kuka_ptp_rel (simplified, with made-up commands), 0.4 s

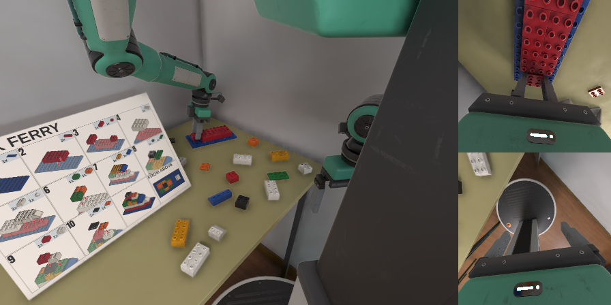R joints -37 16 -40 126 -12 -88 41, 124 -102 108, 0 0 -100, 0 -100 0, 110. L joints 44 19 -73 55 47 -76 -32, 609 218 33, -6 19 -98, -95 -32 0, 30. Torso joints 858. Base. Camera -204 190 491, 82 -11 -56, -12 -99 1

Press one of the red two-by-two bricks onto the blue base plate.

L: PTP_REL {A1 -0.10, A2 -0.23, A3 -0.02, A4 -0.51, A5 -0.06, A6 0.31, A7 -0.15}
L: GRIP(15.5)
